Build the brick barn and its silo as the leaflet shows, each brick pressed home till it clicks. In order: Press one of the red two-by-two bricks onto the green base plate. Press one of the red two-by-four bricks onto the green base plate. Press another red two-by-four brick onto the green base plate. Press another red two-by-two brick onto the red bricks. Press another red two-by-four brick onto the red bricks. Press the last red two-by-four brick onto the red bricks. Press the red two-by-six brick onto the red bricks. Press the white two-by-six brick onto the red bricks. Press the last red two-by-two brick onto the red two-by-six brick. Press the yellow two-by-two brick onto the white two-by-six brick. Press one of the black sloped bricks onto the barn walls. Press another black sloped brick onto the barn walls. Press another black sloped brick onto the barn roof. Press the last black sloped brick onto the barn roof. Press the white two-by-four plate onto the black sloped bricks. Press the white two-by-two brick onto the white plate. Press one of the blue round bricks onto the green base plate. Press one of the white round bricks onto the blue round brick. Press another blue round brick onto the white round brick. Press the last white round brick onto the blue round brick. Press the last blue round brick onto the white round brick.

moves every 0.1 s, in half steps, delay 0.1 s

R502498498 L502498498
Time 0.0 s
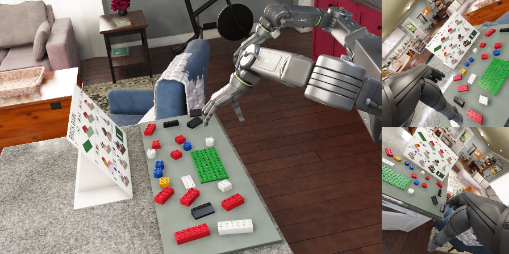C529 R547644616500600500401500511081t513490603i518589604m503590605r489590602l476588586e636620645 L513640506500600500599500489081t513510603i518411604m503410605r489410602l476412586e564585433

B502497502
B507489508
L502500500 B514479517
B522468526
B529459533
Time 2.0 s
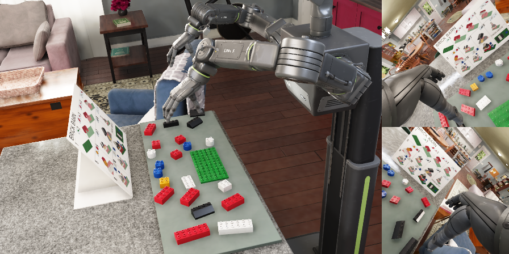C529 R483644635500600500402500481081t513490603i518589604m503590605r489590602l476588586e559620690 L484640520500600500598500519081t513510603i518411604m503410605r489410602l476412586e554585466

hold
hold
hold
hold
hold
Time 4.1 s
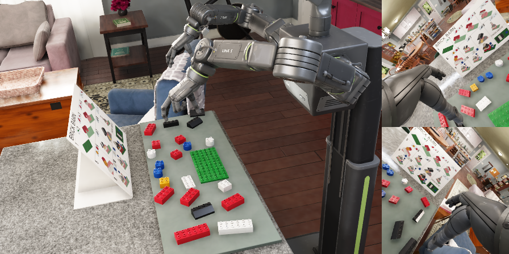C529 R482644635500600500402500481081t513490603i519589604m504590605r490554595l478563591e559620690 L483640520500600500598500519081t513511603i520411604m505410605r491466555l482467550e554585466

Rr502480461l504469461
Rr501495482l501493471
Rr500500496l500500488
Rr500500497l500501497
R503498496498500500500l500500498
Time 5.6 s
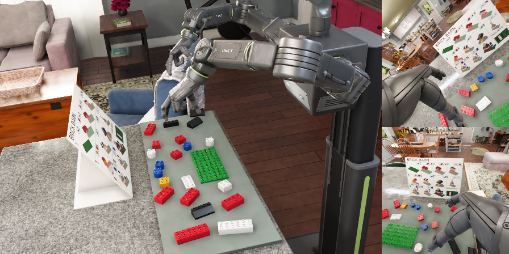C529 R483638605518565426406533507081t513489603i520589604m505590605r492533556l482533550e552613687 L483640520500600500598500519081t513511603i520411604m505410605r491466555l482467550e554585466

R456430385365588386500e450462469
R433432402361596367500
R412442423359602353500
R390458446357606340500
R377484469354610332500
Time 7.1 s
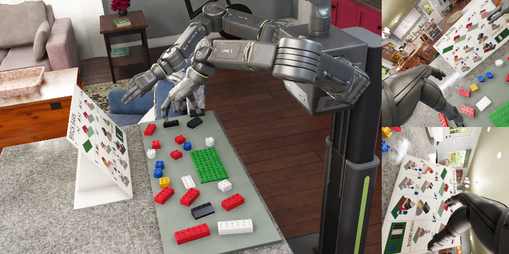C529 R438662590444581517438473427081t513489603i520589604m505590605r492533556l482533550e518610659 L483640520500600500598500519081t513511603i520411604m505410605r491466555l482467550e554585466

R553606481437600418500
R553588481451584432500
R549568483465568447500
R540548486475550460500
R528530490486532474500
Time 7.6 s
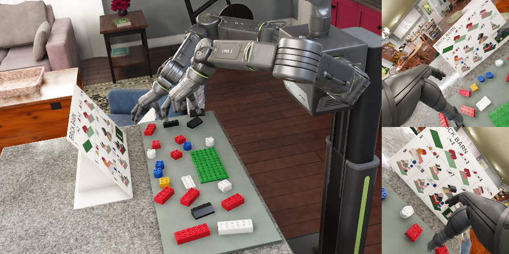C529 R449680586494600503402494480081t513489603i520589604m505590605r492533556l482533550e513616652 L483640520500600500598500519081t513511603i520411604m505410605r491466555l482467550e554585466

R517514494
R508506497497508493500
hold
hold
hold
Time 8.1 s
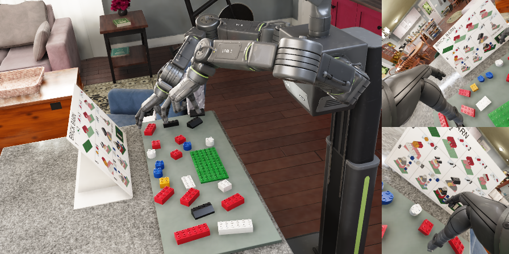C529 R451682585500600500401500488081t513489603i520589604m505590605r492533556l482533550e512617651 L483640520500600500598500519081t513511603i520411604m505410605r491466555l482467550e554585466

hold
hold
R504496501
hold
hold
R504498501
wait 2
R504524501t500503501i500494501m500497500e495504491 L511534491500498500500t500497501i500505501m500503500
R504550501502500500500t500509501i500488501m500491500 L523570483500494500500t500495501m500505500
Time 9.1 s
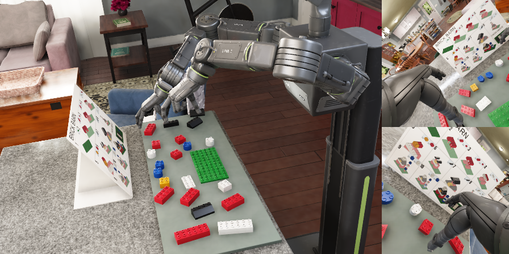C529 R451682585500600500401500488081t513489603i520589604m505590605r492533556l482533550e512617651 L483640520500600500598500519081t513511603i520411604m505410605r491466555l482467550e554585466

R504572499t500512501i500486501m500488500 L543600466500488500500
R502578498t500512500i500489500m500488500 L564612450502482500500t500490502i500505501m500505500
R502558498t500511500i500491500m500488500 L580616435500476500500t500499500i501500500m500501500e523546451
Rt500505500i500496500m500495500 L591616426500472500500i500499500e532550446
Rt500506500i500497500m500495500 L598616423500470500500e536556445
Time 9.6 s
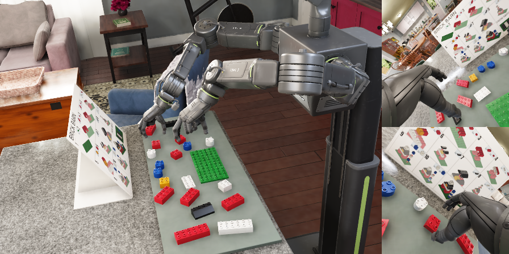C529 R451694585500600501401500488055t513505605i520571606m505574605r492533556l482533550e511622649 L491657513500600500596500527072t513502605i520418606m505417605r491466555l482467550e556592459

R504504501t500505500m500498500 L600616423500470500500e538564443
Rt501515499i500493500m500493499r500500498l501501499 L595616427500472500500e536570448
R502500500t500502500i500499500m500499500r500501500l501500500 L588616432500474498500e532572456
Rt500497500m500499500 L570616445500480498500e518574470
Rt499494500m500501500r500500501l500500501 L554610461500484498500e502566484
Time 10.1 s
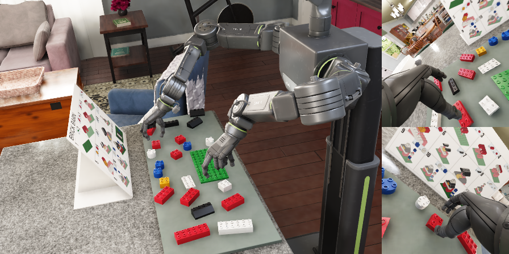C529 R451695585500600501401500488039t513515604i520566606m505567605r492534555l482533549e511623648 L510683497500600501588500547077t513505604i520416606m505416605r491466555l482467550e564607447

L534580476
L518546488
hold
hold
hold
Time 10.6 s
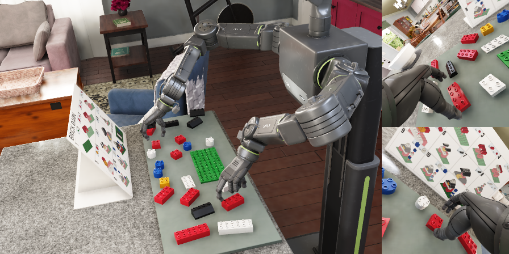C529 R451695585500600501401500488044t512511604i520568606m505568605r492534556l482533550e511623648 L515695493500600501586499551077t513505604i520416606m505416605r491466555l482467550e564612446

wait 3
L502498502
hold
hold
R502516502
R499532506498502500500 L504498501
R499544506
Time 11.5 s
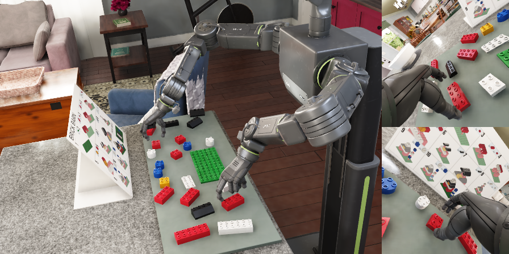C529 R451696585500600501401500488044t512511604i520568606m505568605r492534556l482533550e511623648 L515695493500600501586499551077t513505604i520416606m505416605r491466555l482467550e564612446

R499544504t500503500i500497500m500498500
R502532502t500509500i500491500m500492500
Rt500506500i500494500m500494500
Rt501512498i500495499m500495499r500500499l500500499
Rt500501500i500497500m500499500l500499500
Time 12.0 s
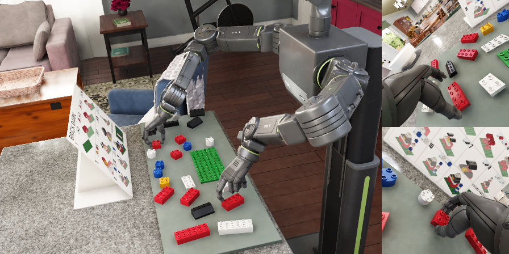C529 R451703586500600500401500489030t513518604i520561605m505561605r492534556l482533550e510628647 L516695493500600501586499551077t513505604i520416606m505416605r491466555l482467550e564612446

Rt500498501i500499500m500496501
Rt501512498i499492499m500494499r500500499l500500499
Rt503530490i498486496m500487495r500500498
R504496501t505540481i498481493m499483492r500500497l501500498
R513482496t504535484m499485493l501501498
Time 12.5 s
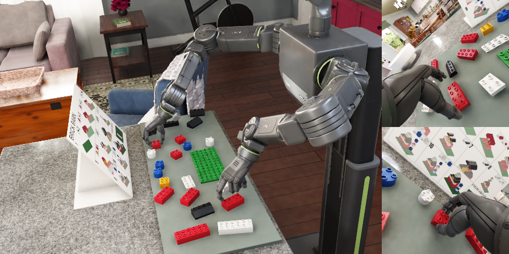C529 R451703586500600500401500489026t513520604i519559605m505559605r492534554l482533549e510628647 L516695493500600501586499551077t513505604i520416606m505416605r491466555l482467550e564612446

R526466488500498502500t504534485i498480494m499483494r500500498e500480502
R557452470t503531487i498481494m500484494r500500498l501500498e499472506
R590450450500496500500t502527489i498484495m500486495r500500498l500500498e500472500
R623458432t502523492i499486496m500489496r500500498e495482489
R642472421502494498500t501520494i499488497m500490497r500500498l500500498e488490472
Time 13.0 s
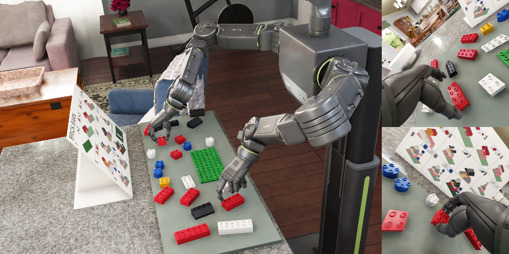C529 R460696581500600499401499488026t513520604i519559605m505559605r492534551l482533546e511624649 L516695493500600501586499551077t513505604i520416606m505416605r491466555l482467550e564612446

R653486417t501518495i499490498m500492497r500500498e482500457
R655496415500494500500t501516496i499491498r500501498l500501498e475494432
R653506415500494500500t501515496m499493498e470480411
R645510419e470462387
R620516436500496498500t502518495i499490498m499492498r499501499l500501499e477460388
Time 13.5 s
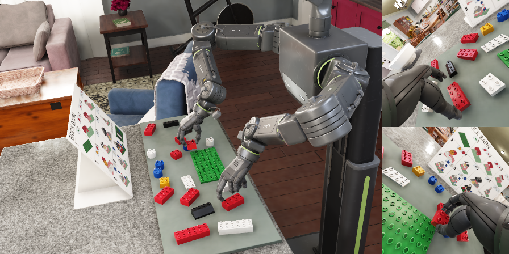C529 R488694564499600500401499484027t512519604i520558605m505559605r492534548l482534543e507622640 L516695493501600500586499551077t513505604i520416606m505416605r491466555l482467550e564612446

R589516456t503522493i499488497m500490497e485462403
R554520475500498498500t503524492i499487496m500489496r500501499e494476430
R528518490r500501500e496480459
R512516500
R504510503
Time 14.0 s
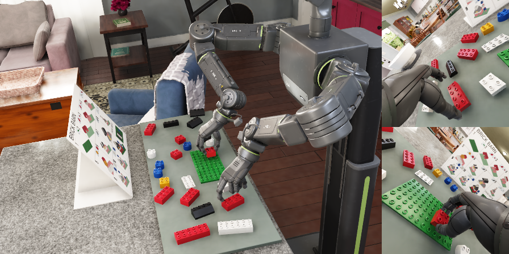C529 R502698556500600500402500483026t513520604i521558605m506559605r492536547l482535543e504616623 L516695493500600501586499551077t513505604i520416606m505416605r491466555l482467550e564613446

R502506502t502523493i498488497
Rt502522493i498489497m499490496
Rt502521494m499491497
Rt502520494i498490497
Rt502519494m500492497
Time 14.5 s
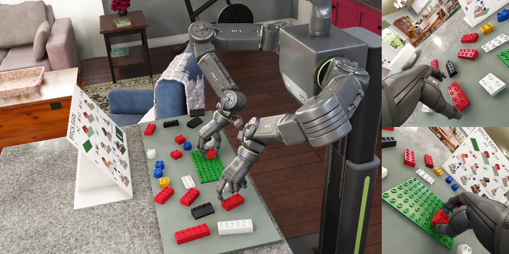C529 R502699556500600500402500483026t513520604i520558605m505559605r491536547l482535543e504616622 L516695493500600501586499551077t513505604i520416606m505416605r491466555l482467550e564612446

Rt502519495
Rt502520494
Rt503524493i499487497m499489497
R502500502t503525492m499489496
hold
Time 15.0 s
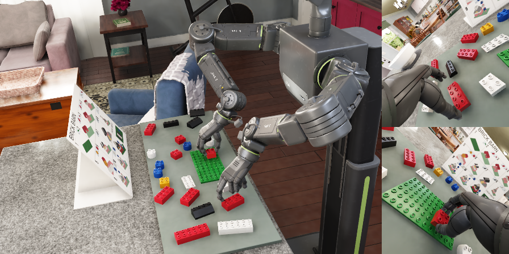C529 R502699556500600500402500483026t513520604i520559606m505559605r491536547l482535543e504616622 L516695493500600501586499551077t513505604i520416606m505416605r491466555l482467550e564612446

R501500504t503523492
Rt502522493m500490496
hold
Rt502521494i499488497m500491497
Rt502520494i499489497
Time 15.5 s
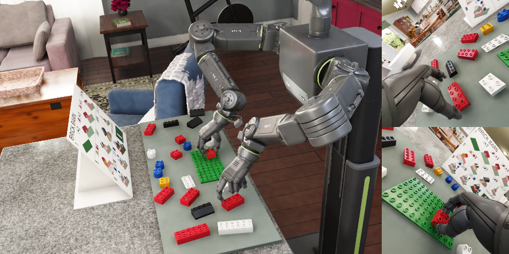C529 R502699557500600500402500483026t513520604i520559606m505559605r491536547l482535543e504616622 L516695493500600501586499551077t513505604i520416606m505416605r491466555l482467550e564612446

Rt502519494m500492497
R500500502t501518495i499490498
R500504502m499492498
R498506502500502500500t502520494i499489497m499491497
R498506502500504500500
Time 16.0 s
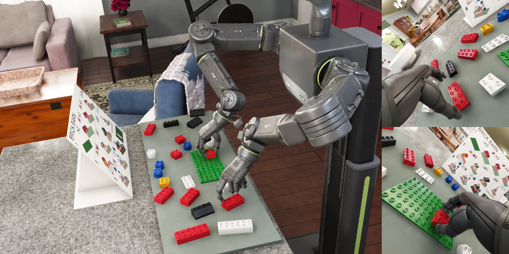C529 R502700557500600500402500483026t513520604i520559606m505559605r491536547l482535543e504616622 L516695493500600501586499551077t513505604i520416606m505416605r491466555l482467550e564612446

R500504500500500500500
R502502498500490500500i498489497
R504502501500492500500
R506500503500506500500t502521494e499492490 L502498502
R503500507i499488497e501482482
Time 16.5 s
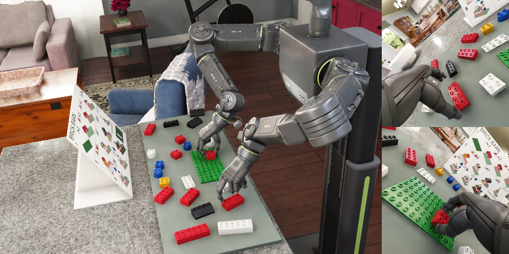C529 R501700556500600500402500481026t513520604i520559606m505559605r491536547l482535543e504617622 L516695493500600501586499551077t513505604i520416606m505416605r491466555l482467550e564612446

R499500506500498502500t502522493m500490497e502472486
R497500504
R498500500500502500500
R500500498500508500500
R502502500500500500500
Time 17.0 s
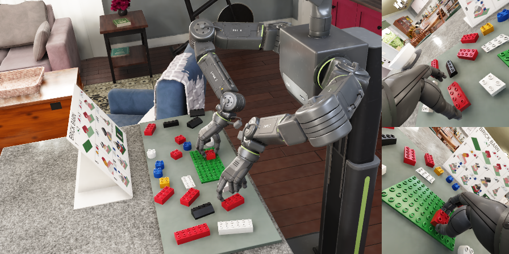C529 R501701557500600500401500483026t513520604i521558606m506559605r491536547l482535543e504614619 L516695493500600501586499551077t513505604i520416606m505416605r491466555l482467550e564612446

R504506501500494500500t504530489i498484495m499486495
R504512503500496500500t505534486i497482494m499484494
R504516503t504534485m499484493
R504520503t504533486
R504520503
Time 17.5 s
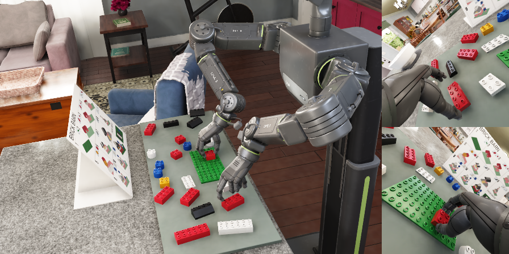C529 R501701556500600500402499482025t513521604i520559605m506559605r491536547l482535543e504614619 L516695493500600501586499551077t513505604i520416606m505416605r491466555l482467550e564612446

Rt504532487m499485494
Rt504531488i499483495m499486495
Rt503530488
hold
Rt503529489i498484495
Rt503528489
R504510503
R504502503 L500498502498500502500
R504498503t501515496i499492498m500493498 L500508502
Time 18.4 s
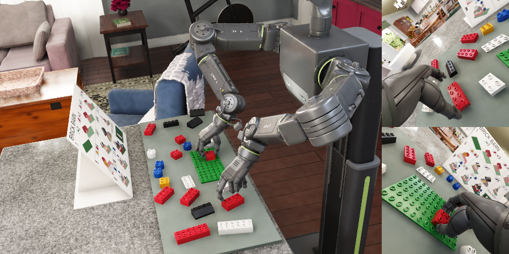C529 R501702556499600500402499482025t512521604i520558605m505559605r491536547l482535543e504615619 L516695493500600500586500551077t513505604i520416606m505416605r491466555l482467550e564612446

R504498503t500500501i500499500m500499500 L499524504
R504496503t500499500i500501500m500501500 L501536506
Rt500499500i500502500m500502500 L501544506
R500484500t500499499i500502500m500502500e502486498 L501536504t500494500i500505500m500506500
R497466495500498500500t500498500i500503500m500502500e504470503 L502524502t500489500i500511500m500511500
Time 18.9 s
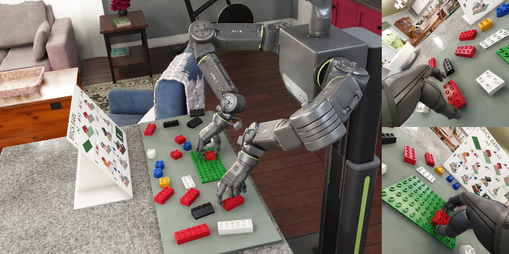C529 R501701557500600500402500482031t512517604i520561605m505561605r491536547l482535543e504614619 L515701494500600500586500551074t513503605i520418606m505417605r491466555l482467550e561616447

R484456482500490500500t500493500i500507500m500507500r500500501l500499503e506462499 Lt500492500i500508500m500507500
R469460461500480500500t500494500i500505500m500505500r500498505e505466495 Lt500489500m500505500r500500499l500500499
R447474434500468500500i500504500m500504500r500499504l500498505e503478478 Lt501473498i499511501m500511499r500500498l501500498
R424484406500456500500t500493500i499507500m500507500l500500503e502490460 Lt503458491i499519499m500519496r500500497
R409492388498448500500t500488500i499512500m500512500r500500502l500500502e498514457 L499490506t503461491i499520499m500520496l501500498
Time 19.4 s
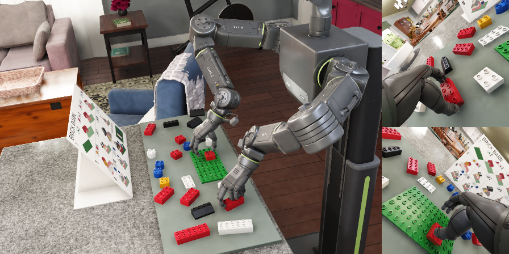C529 R496695550500600500404500471043t512511604i520567605m505567605r492535551l482533547e505609618 L515703494500600500586501551059t513495605i520424606m505424605r491467554l482467549e560617448

R400496377498442500500t500484500i500515500m500516500l501500501e493550463 L498472516500502500500t503460490i499522498m499522496r500500498l501500498
R397496374498442502500i500511500m500511500r500500502l501500501e491578460 L490454541500506500500t502462491m499521496r500500498e477470519
R397496374496440501500r500500502l500500501e496576441 L479444574500514500500t502465492i498520498m499519496r500500498l500500498e452462540
R400498381496442501500l500500501 L470450609500520500500t502467493i499517499m500517497r500500498l500500498e422464566
R401498385496444501500 L463466636500526500500t502470495i499515499m500516498r500500498e403480587
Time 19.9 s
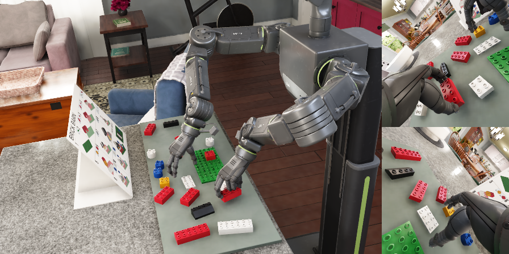C529 R475695524502600502424502435077t512494604i520584606m505584605r492534554l482533549e504619606 L513695502500600500588501547058t513495605i520425606m505425605r492467550l482467546e555612452

R415496399495452503500r500500501 L458484654500528500500t502473496i499513499m500513498r500499498l500499498e394496604
R435496420495464503500l501500501 L455494663500530500500t501477497i499511500m500511499e394492624
R459496448495476503500r500499501e518556446 L455498663502530500500t501479498i499510500m500510499e404482636
R479498475 L457498660502530500500t501482498i500509500r500499499l500499499e420484634
L464500638502526500500t501483499m500509499e442494613
